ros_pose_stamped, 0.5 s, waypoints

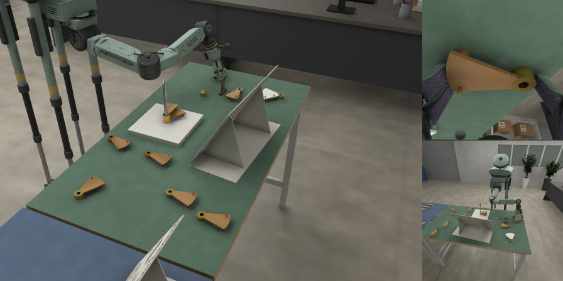R 719 404 15, 33 18 -93, -47 88 0, 104. Base. Camera 1643 -1233 947, -42 70 -58, 85 52 1
pose: {position: {x: 0.7186, y: 0.4039, z: 0.0148}, orientation: {x: -0.240, y: 0.952, z: 0.048, w: 0.184}}
gripper: {position: 0.1043}
base: {forward: 0.0000, left: 0.0000, turn_left: 0.000}

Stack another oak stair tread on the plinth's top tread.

pose: {position: {x: 0.7221, y: 0.3067, z: 0.0752}, orientation: {x: -0.003, y: 0.992, z: 0.043, w: 0.122}}
gripper: {position: 0.0929}
